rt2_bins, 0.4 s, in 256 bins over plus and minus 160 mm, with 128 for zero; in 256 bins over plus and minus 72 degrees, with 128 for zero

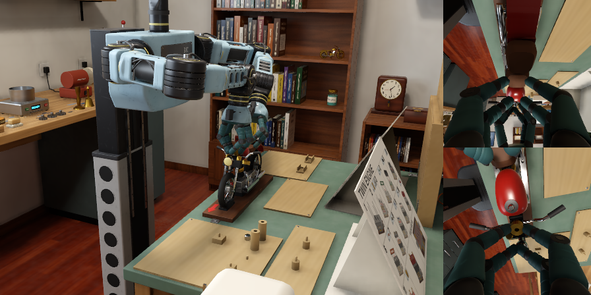R 335 -80 979, -3 -13 -99, 98 -17 0, 14, tips 19 -15 130, 19 15 130, -19 5 128, -19 -4 127. L 337 45 971, 4 -62 -79, 100 5 1, 22, tips 18 19 130, 19 -19 130, -19 -13 128, -19 13 128. Base. Camera 803 -1242 1370, -38 88 -29, 91 40 2

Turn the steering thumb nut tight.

0 128 128 128 128 128 127 255 129 111 138 128 154 147 128 150 145 128 108 145 128 129 129 128 128 128 208 128 132 129 130 124 128 128 127 128 128 129 128 128 128 128
